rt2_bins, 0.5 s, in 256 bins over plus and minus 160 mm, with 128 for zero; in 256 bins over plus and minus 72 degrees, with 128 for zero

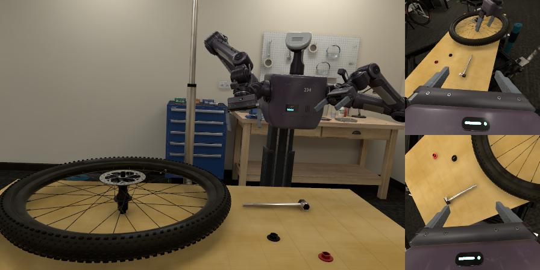R 464 -332 288, 38 7 -92, -36 -90 -22, 110. L 398 22 370, 34 -76 -55, -94 -29 -19, 110. Camera 1668 -571 491, -98 6 -20, 5 100 5

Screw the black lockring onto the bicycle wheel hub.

0 142 132 121 131 116 133 0 128 128 128 128 128 128 0
